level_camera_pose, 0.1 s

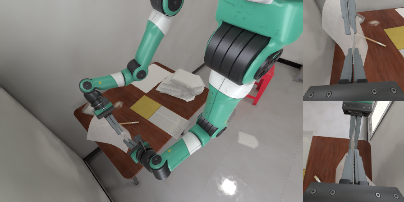R -161 578 324, 51 69 -50, -70 0 -71, 2. L -131 617 295, -61 50 62, 71 0 70, 2. Base. Camera 1456, -2 75 66, 100 2 0
R460644331551569450430500429002 L467654324439550562571500570002 B500500500

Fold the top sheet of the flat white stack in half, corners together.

R460644331551569450430500429000 L467654324439550562571500570005
